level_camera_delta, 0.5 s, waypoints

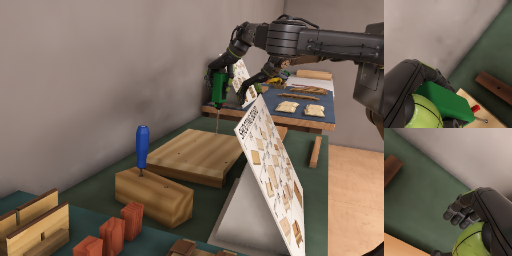R 261 263 1437, 0 100 1, -92 0 40, 47, tips 15 15 124, 21 78 125, 4 78 125, -12 78 122, -28 80 109. L 118 181 1246, 1 100 0, 74 -1 -67, 35, tips 14 -21 124, 21 -71 126, 4 -71 125, -14 -70 122, -28 -66 109. Base. Camera 408, 2 26 97, 100 -7 0

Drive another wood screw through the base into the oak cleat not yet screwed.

R500500500500499500501t500500500i500500500m500499500r500500500l500500500 L502512499499500499485t503452477i500526491m501516494r501509497l500500500 B500500500
